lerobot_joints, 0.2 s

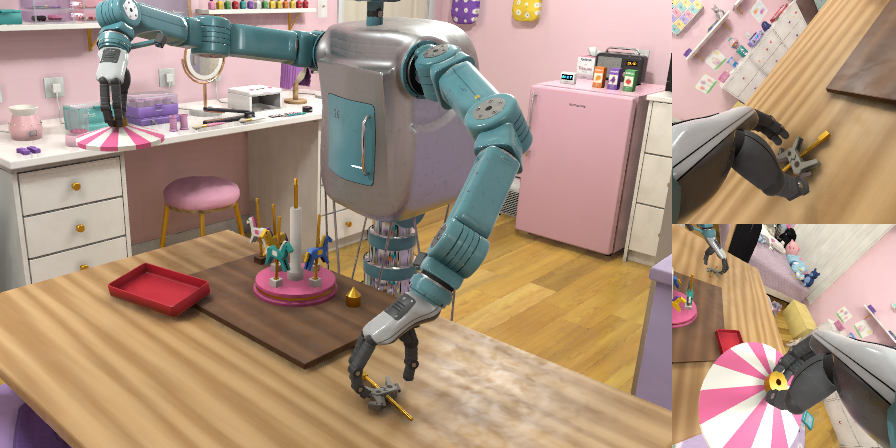R joints 105 9 -78 40 101 -70 -27, 665 -46 315, 0 0 -100, 54 84 0, 22, tips 15 24 124, 23 61 125, 6 60 126. L joints 73 72 -99 47 145 -33 -58, 486 643 31, 0 0 -100, -100 5 0, 66, tips 15 -6 124, 24 -87 125, 6 -88 125. Torso joints 273. Base. Camera 1037 1372 587, -50 -80 -33, -85 53 2
{"right_j1.pos": 105.3, "right_j2.pos": 8.9, "right_j3.pos": -78.4, "right_j4.pos": 40.4, "right_j5.pos": 100.8, "right_j6.pos": -69.8, "right_j7.pos": -26.9, "right_grip.pos": 23, "right_thumb_x.pos": 14.9, "right_thumb_y.pos": 23.6, "right_thumb_z.pos": 124.0, "right_index_x.pos": 23.4, "right_index_y.pos": 61.3, "right_index_z.pos": 125.5, "right_middle_x.pos": 6.2, "right_middle_y.pos": 60.2, "right_middle_z.pos": 125.7, "left_j1.pos": 73.5, "left_j2.pos": 72.2, "left_j3.pos": -99.4, "left_j4.pos": 47.2, "left_j5.pos": 144.5, "left_j6.pos": -33.3, "left_j7.pos": -57.7, "left_grip.pos": 69, "left_thumb_x.pos": 14.9, "left_thumb_y.pos": -6.0, "left_thumb_z.pos": 124.4, "left_index_x.pos": 24.1, "left_index_y.pos": -87.3, "left_index_z.pos": 125.5, "left_middle_x.pos": 6.4, "left_middle_y.pos": -87.6, "left_middle_z.pos": 125.4, "t1.pos": 272.8, "forward.pos": 0.0, "left.pos": 0.0, "turn_left.pos": 0.0}

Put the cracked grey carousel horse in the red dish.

{"right_j1.pos": 105.4, "right_j2.pos": 8.9, "right_j3.pos": -78.4, "right_j4.pos": 40.5, "right_j5.pos": 100.8, "right_j6.pos": -69.8, "right_j7.pos": -26.8, "right_grip.pos": 7, "right_thumb_x.pos": 17.1, "right_thumb_y.pos": 46.9, "right_thumb_z.pos": 117.2, "right_index_x.pos": 21.7, "right_index_y.pos": 48.3, "right_index_z.pos": 120.9, "right_middle_x.pos": 5.9, "right_middle_y.pos": 51.9, "right_middle_z.pos": 122.3, "left_j1.pos": 70.3, "left_j2.pos": 70.4, "left_j3.pos": -97.6, "left_j4.pos": 44.4, "left_j5.pos": 147.1, "left_j6.pos": -33.1, "left_j7.pos": -60.6, "left_grip.pos": 69, "left_thumb_x.pos": 14.9, "left_thumb_y.pos": -5.9, "left_thumb_z.pos": 124.4, "left_index_x.pos": 24.0, "left_index_y.pos": -87.5, "left_index_z.pos": 125.5, "left_middle_x.pos": 6.4, "left_middle_y.pos": -87.7, "left_middle_z.pos": 125.4, "t1.pos": 272.9, "forward.pos": -0.2, "left.pos": -0.3, "turn_left.pos": 0.0}
